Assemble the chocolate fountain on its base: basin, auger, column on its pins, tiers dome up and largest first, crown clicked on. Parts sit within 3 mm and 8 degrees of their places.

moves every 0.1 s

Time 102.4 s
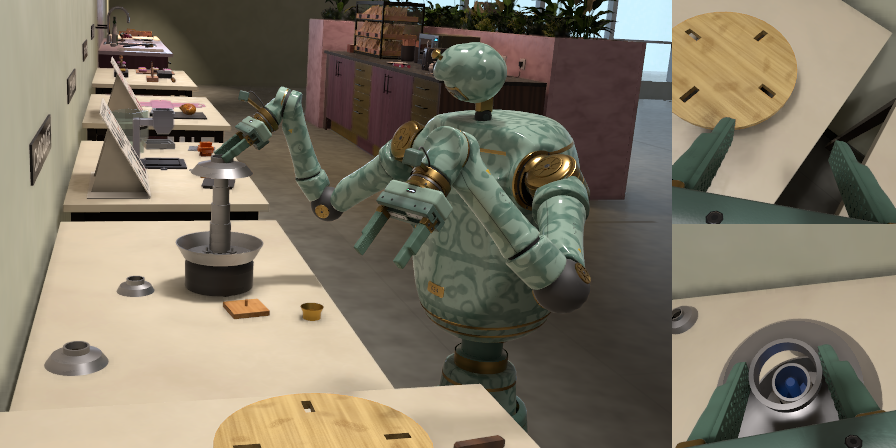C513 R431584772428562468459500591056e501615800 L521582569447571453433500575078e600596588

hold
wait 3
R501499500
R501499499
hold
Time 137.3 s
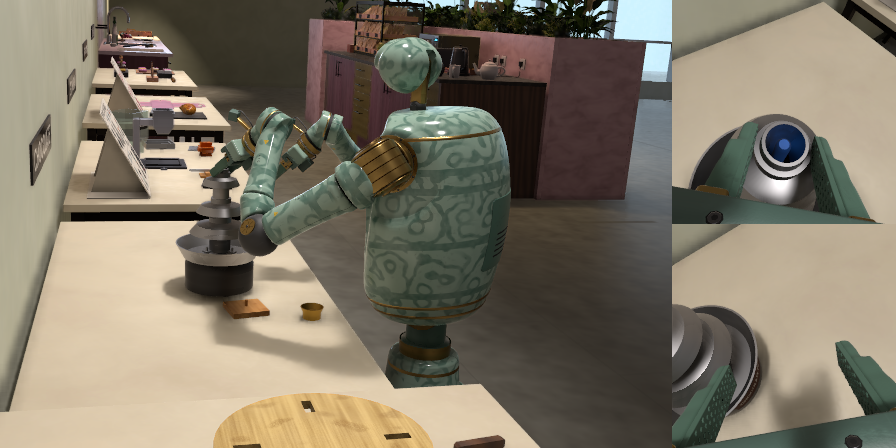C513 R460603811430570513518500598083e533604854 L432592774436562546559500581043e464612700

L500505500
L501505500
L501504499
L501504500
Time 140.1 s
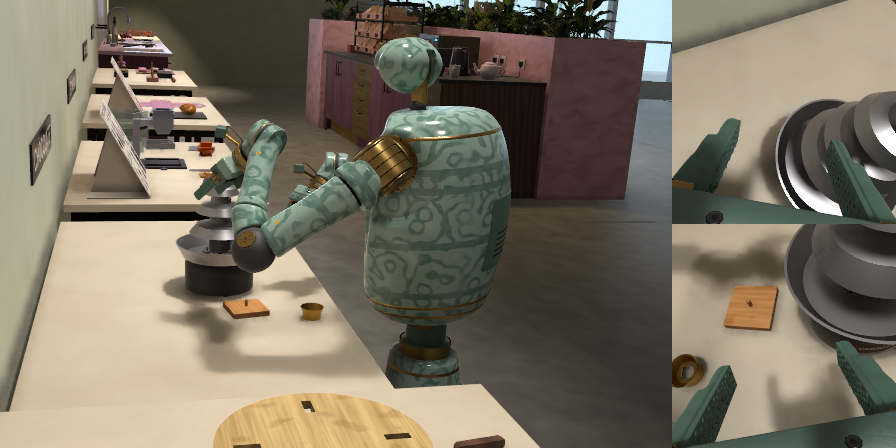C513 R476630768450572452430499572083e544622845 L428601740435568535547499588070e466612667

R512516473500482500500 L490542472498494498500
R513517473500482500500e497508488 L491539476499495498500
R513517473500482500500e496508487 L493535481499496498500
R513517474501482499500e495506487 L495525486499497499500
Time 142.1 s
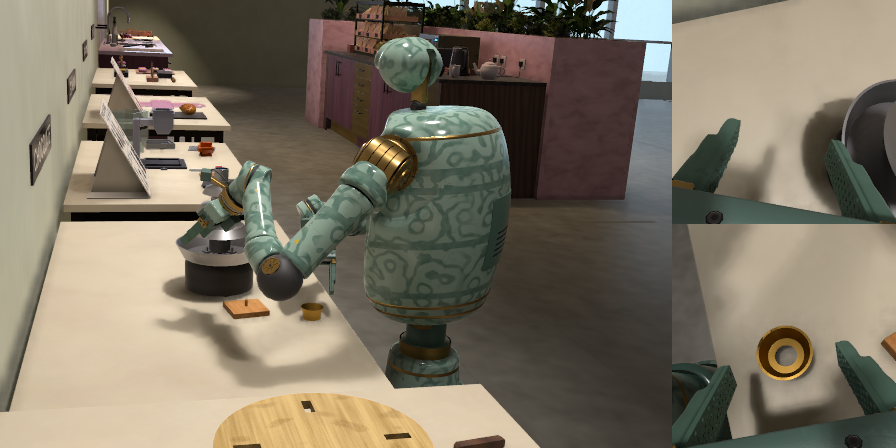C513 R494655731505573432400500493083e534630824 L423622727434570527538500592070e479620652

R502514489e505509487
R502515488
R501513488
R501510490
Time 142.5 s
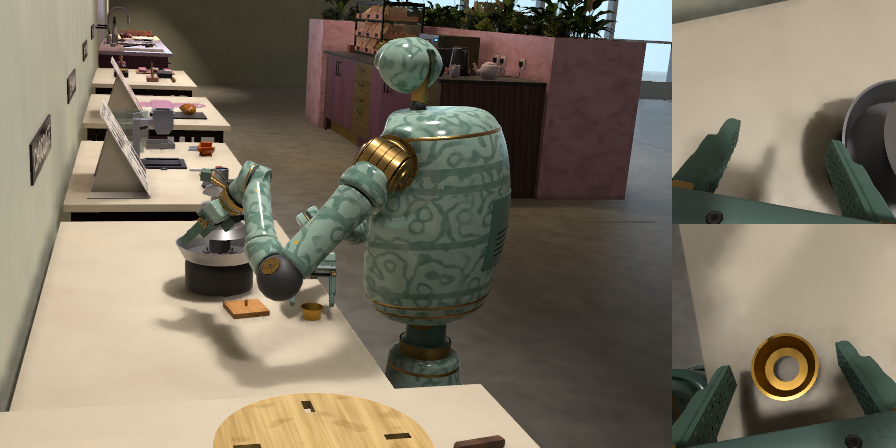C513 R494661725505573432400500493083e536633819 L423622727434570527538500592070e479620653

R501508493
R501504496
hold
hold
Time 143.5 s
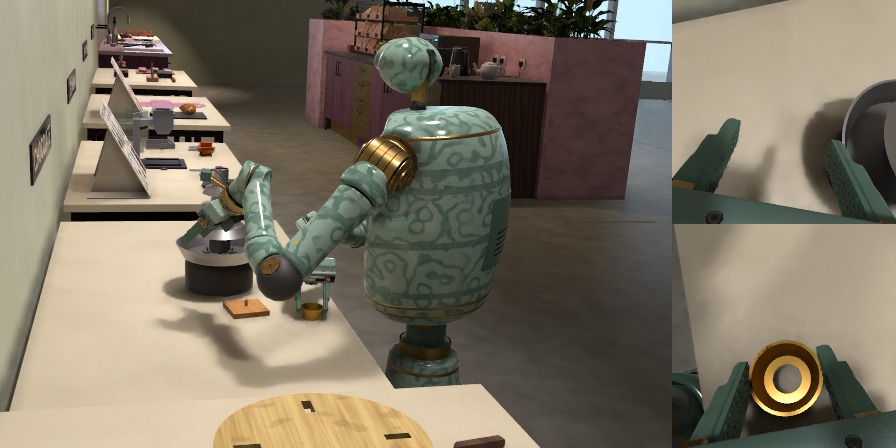C513 R495663723505573432400500493053e536634817 L423622727434570527538500592070e479620653

hold
hold
R500494500
R500487500500501500500
R498476502500502500500
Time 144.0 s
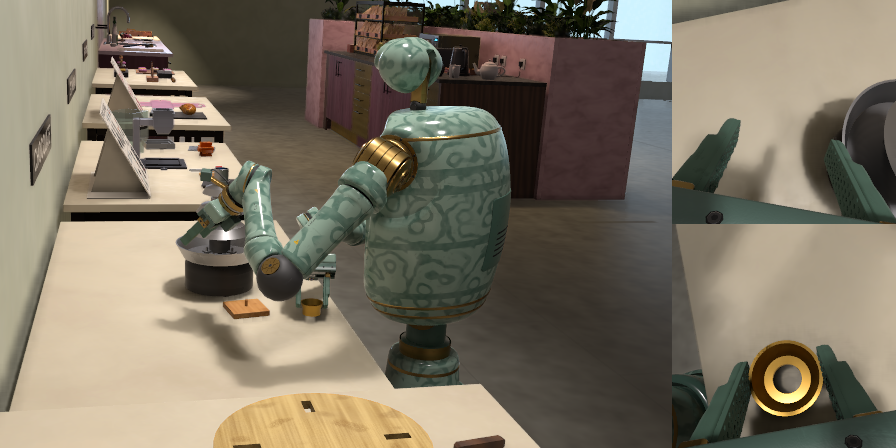C513 R494659724504573432400500494053e535633818 L423622727434570527538500592070e479620653

R495466504500503499500
R488460509500507500500
R481457513499511500500e485485510
R478457516499513500500e485484511
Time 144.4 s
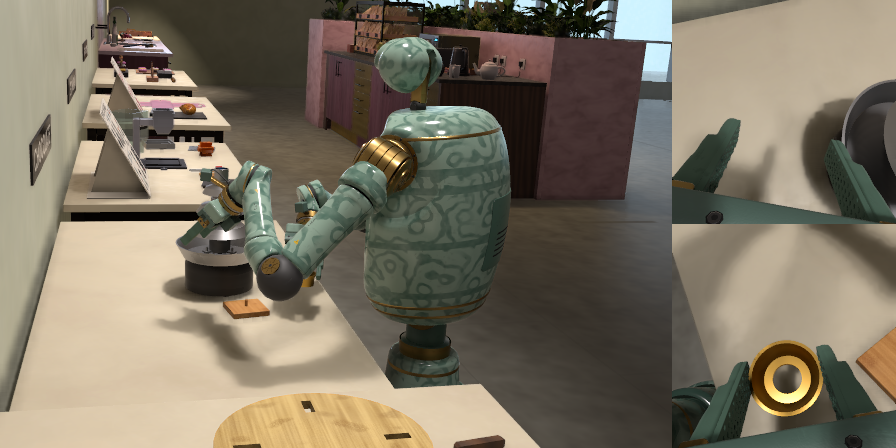C513 R488641728495573432400500507053e529627822 L423622727434570527538500592070e479620652

R475458518500515500500e483481512
R474458518500515500500e483479511
R474458518500515500500
R474459519500516500500
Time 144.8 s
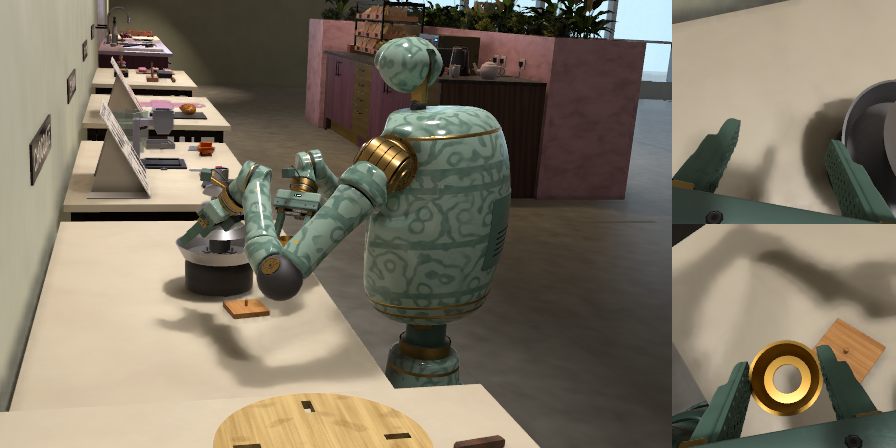C513 R476623736479573435405500530053e521618827 L423622727434570527538500592070e479620652

R474460519500516500500
R473460520500516500500
R473460520500516500500e484472508
R473460521500516500500e486472506
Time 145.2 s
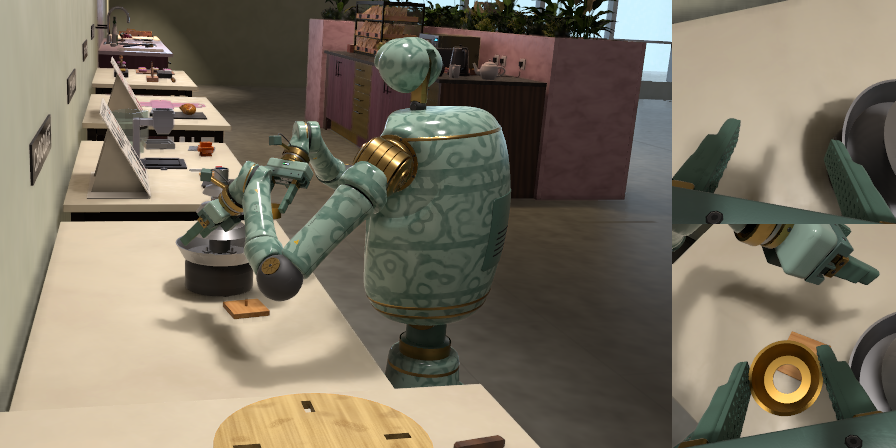C513 R464606745464573442415500553053e514605831 L423622727434570527538500592070e479620652

R472460521500516501500
R472462522500516501500
R471463523500516500500
R470464524499516500500
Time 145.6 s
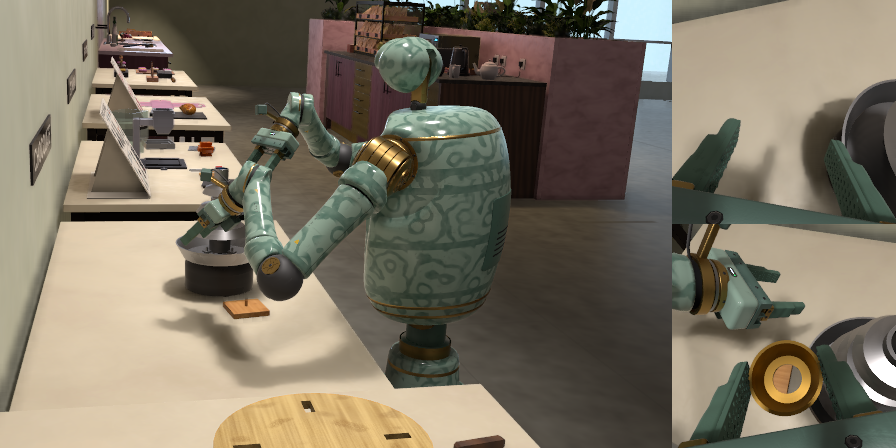C513 R451589755451573452430500572053e508591834 L423622727434570527538500592070e479620652

R469465524500517501500
R468468525500517501500e492473499
R467472526500516501500e493477496
R470482524500514500500
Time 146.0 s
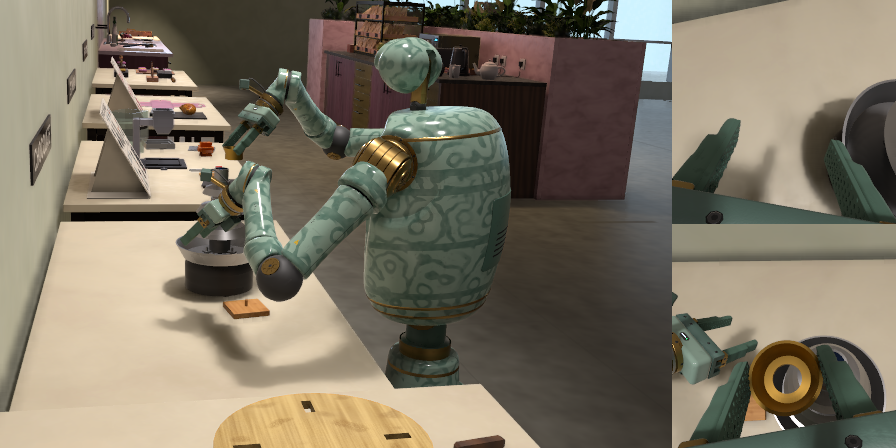C513 R439577765441572464448500585053e505578834 L423622727434570527538500592070e479620653

R476491520500511500500
R484505514500508501500
R490515509500505501500
R495517504
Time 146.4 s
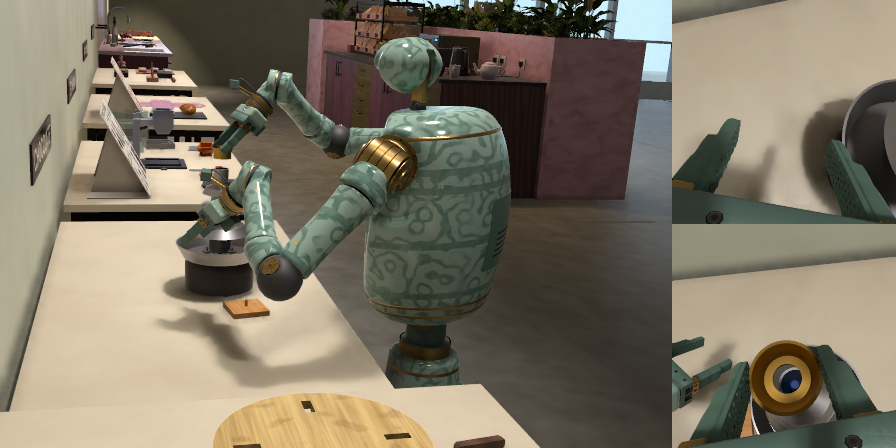C513 R430579772437572472459500591053e505578834 L423622727434570527538500592070e479620653

R499513501
R501507500
hold
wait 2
R501500500
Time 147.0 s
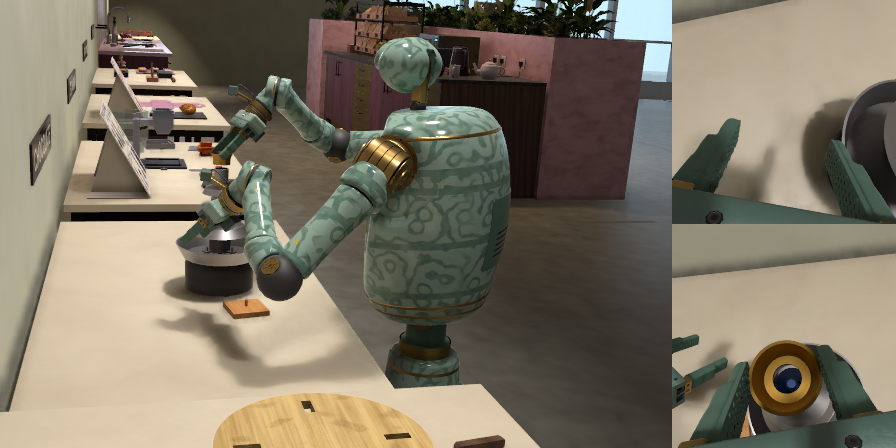C513 R430582772437572472459500591053e505581834 L423622727434570527538500592070e479620653

R500502500
R500504500501500500500
R500505500
R501504500
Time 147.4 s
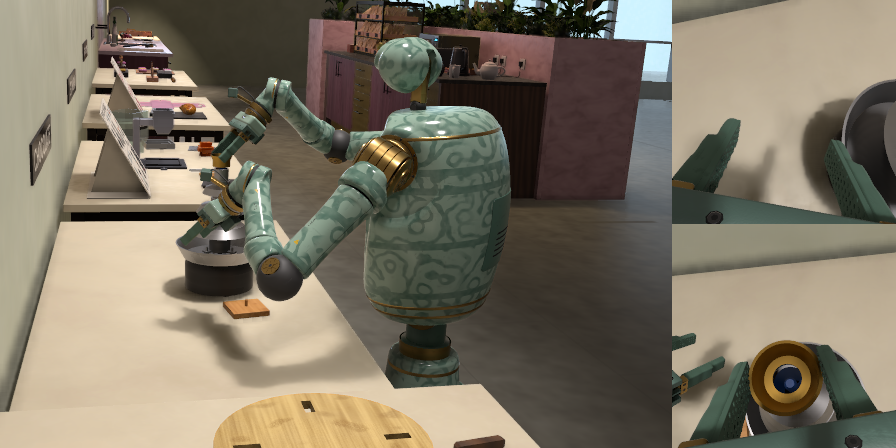C513 R430583772437573473459499591053e506582834 L423622727434570527538500592070e479620653

R501504500
R501504500
R501504500
R501504500
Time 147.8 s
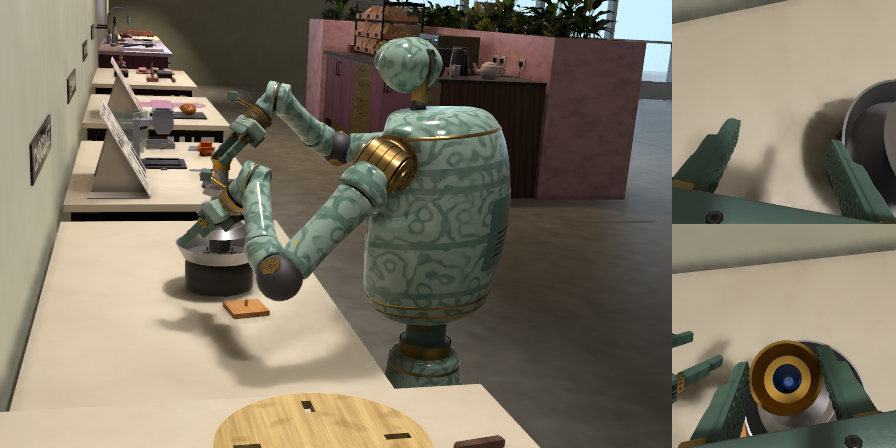C513 R430586772437573472459499591053e506583834 L423622727434570527538500592070e479620653

R500504500
R500504500
R501504500
R501503500
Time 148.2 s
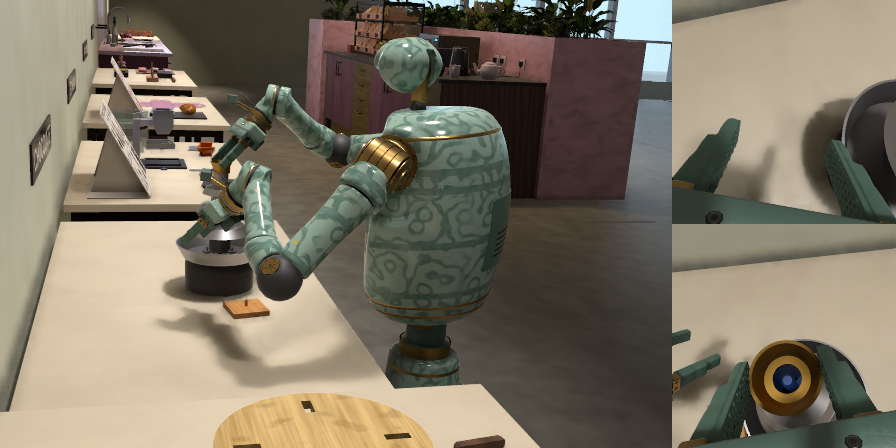C513 R430587772437572473459499591053e506584835 L423622727434570527538500592070e479620653

hold
R500499500500500500500
hold
R501500500
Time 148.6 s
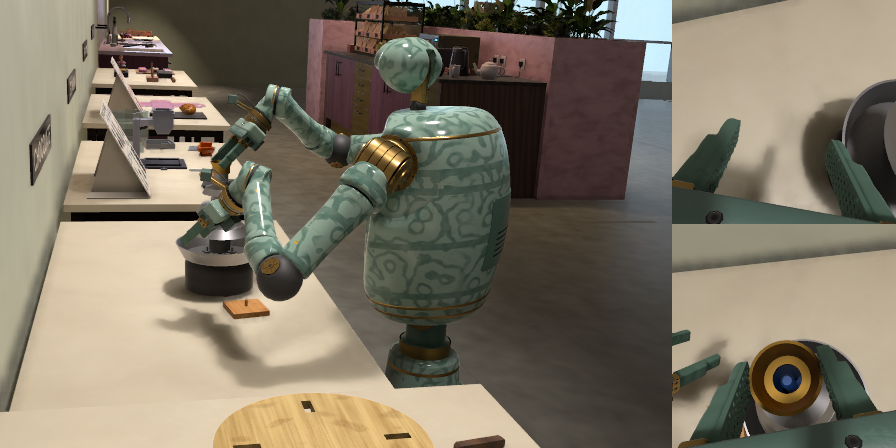C513 R430587772437572473459499591053e506584835 L423622727434570527538500592070e479620653

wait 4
R500501500
R500503499
R499505499
R499507499
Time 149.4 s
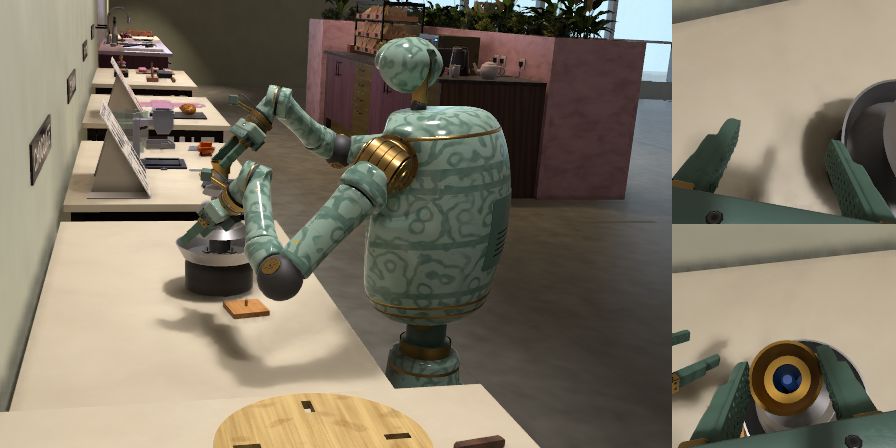C513 R430587772436572473459499591053e507585835 L423622727434570527538500592070e479620653

R498508499500500499500
R498510499
hold
hold
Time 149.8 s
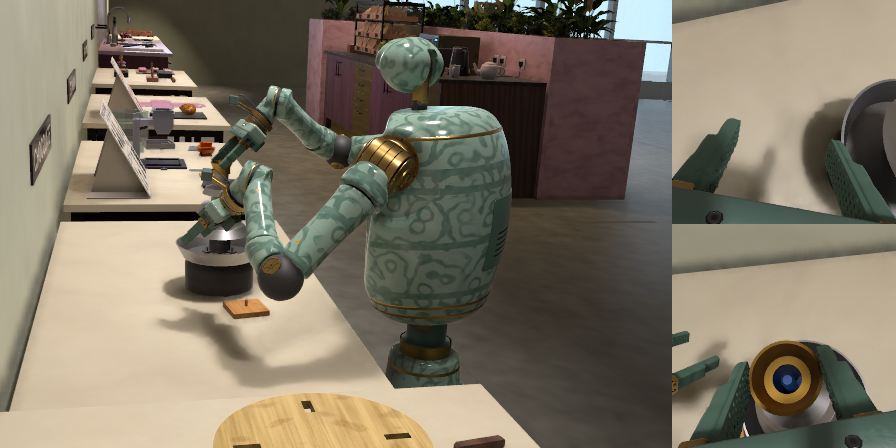C513 R430588772436571472459498591053e507585835 L423622727434570527538500592070e479620653

R500505500500500497500
R501501500
R501499500500500497500
R501498500
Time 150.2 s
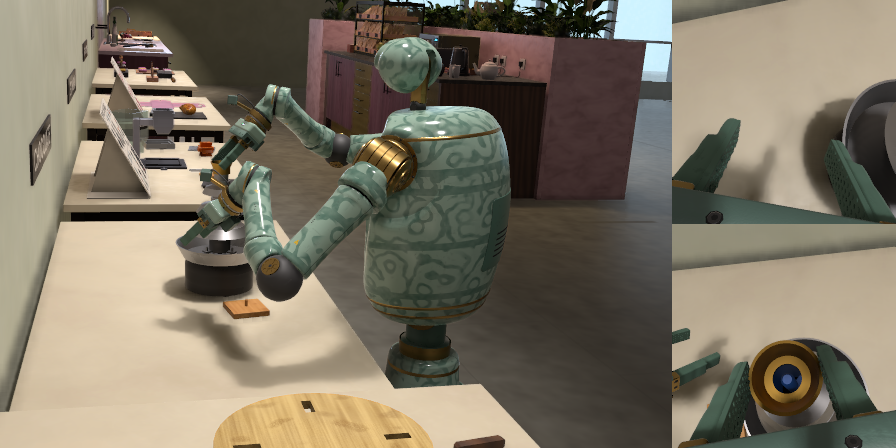C513 R430588772438573473459499591053e506584835 L423623727434571527538500592070e479620653

hold
hold
R501499499500500500528
hold
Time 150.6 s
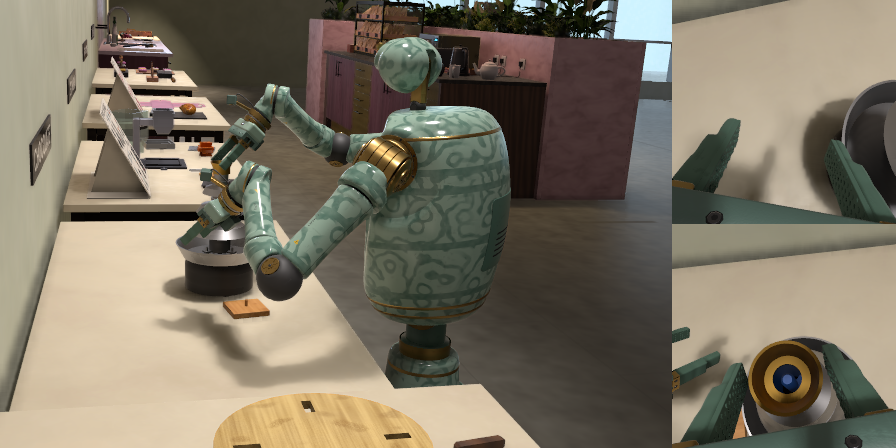C513 R430588772438574473459499591077e506583834 L423622727434570527538500592070e479620653

hold
R501499501
R504496502
R508491504
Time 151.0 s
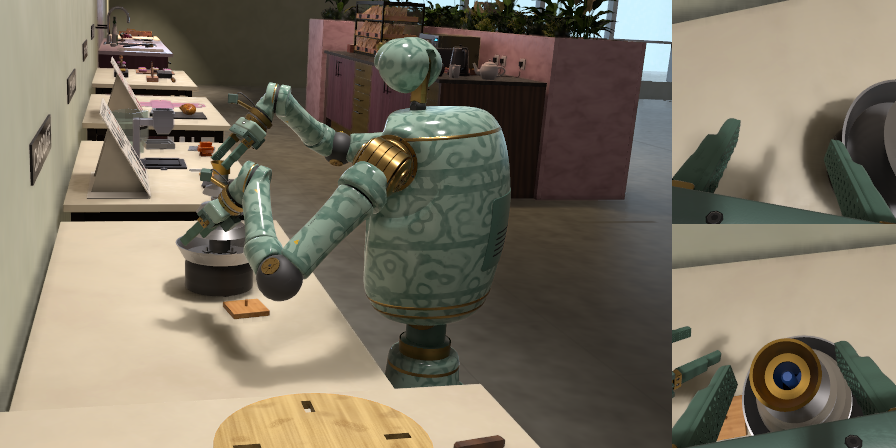C513 R431586773438574473459499591081e506583835 L423622727434570527538500592070e479620653

R516482507
R525476510
R533474514
R538474517
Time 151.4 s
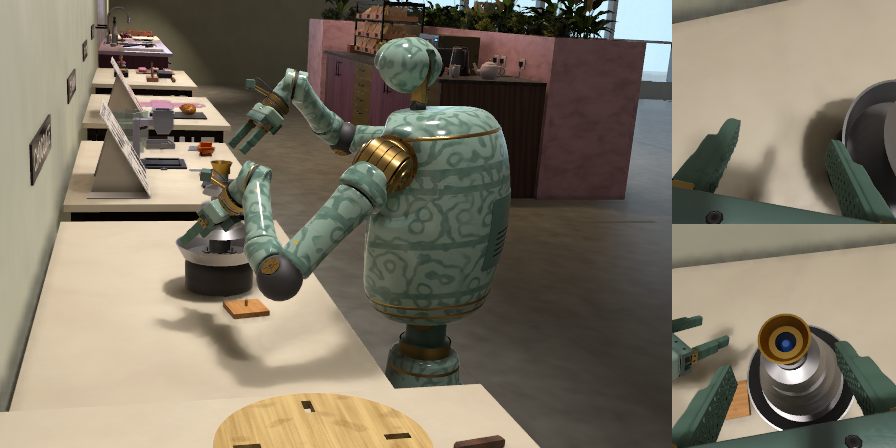C513 R443576778438573473459499591081e510577842 L423622727434570527538500592070e479620652

R538478517
R534482515
R525488510
R515493506
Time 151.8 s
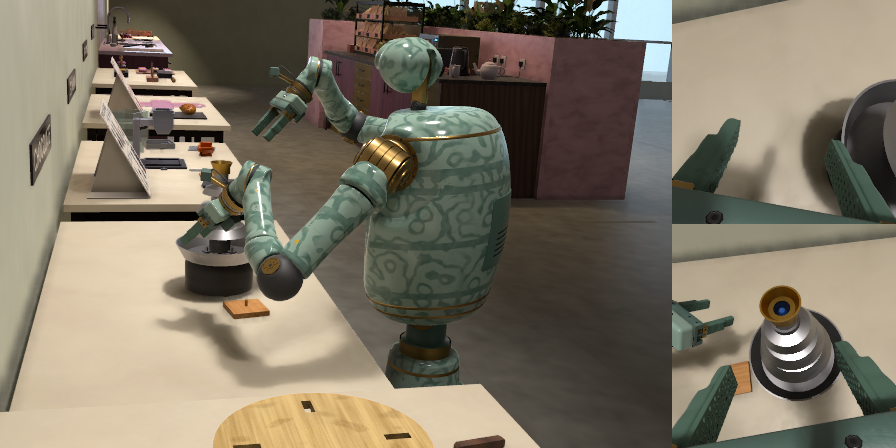C513 R456569784438573473459499591081e517570852 L423622727434570527538500592070e479620652

R507496503e502499502
hold
hold
hold
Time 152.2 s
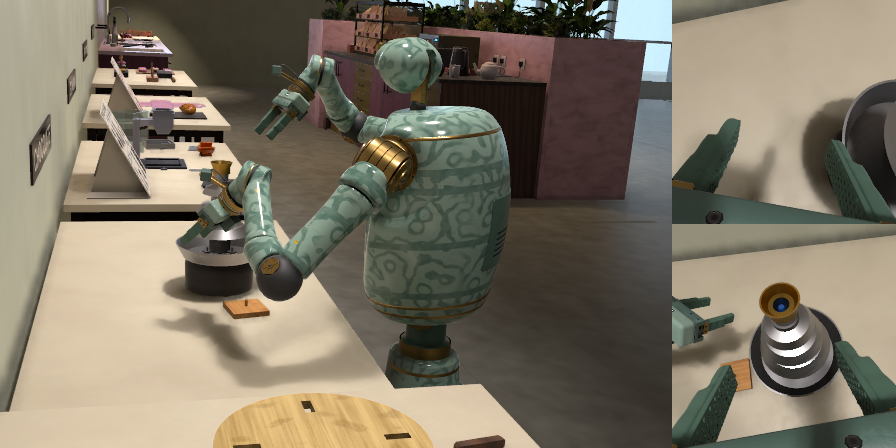C513 R457569784438574473459499591081e518570852 L423622727434570527538500592070e479620653

hold
hold
hold
hold
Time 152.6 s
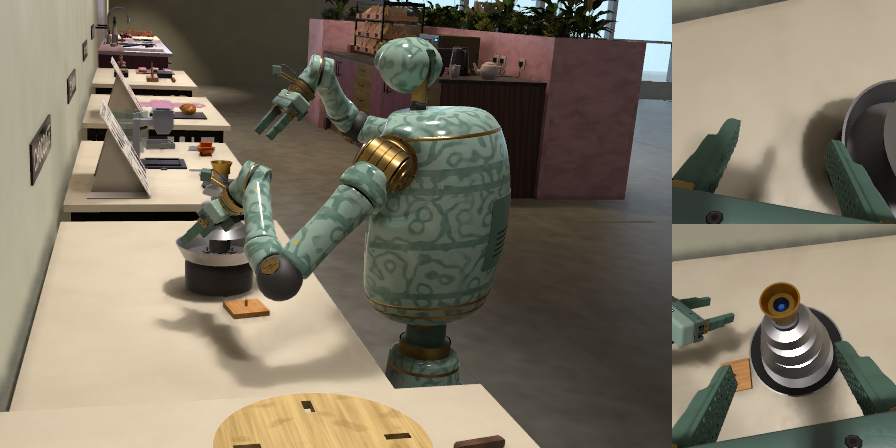C513 R457569784438574473459499591081e518570852 L423622727434570527538500592070e479620653

hold
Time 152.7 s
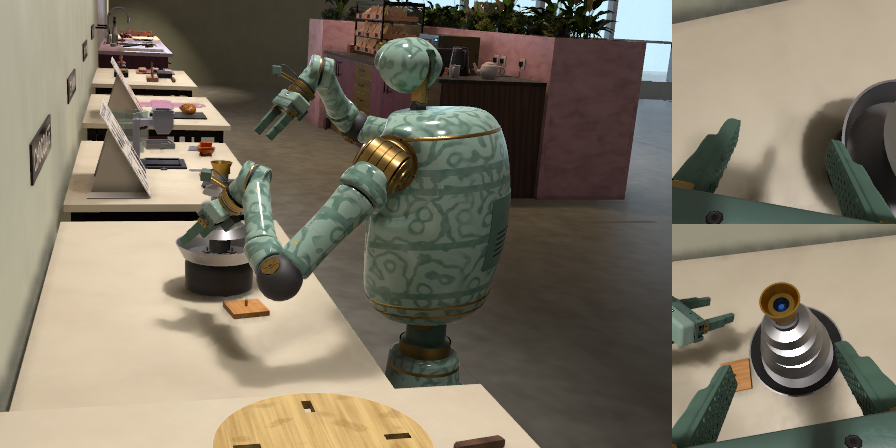C513 R457569784438574473459499591081e518570852 L423622727434570527538500592070e479620653

hold
hold
hold
hold
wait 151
done
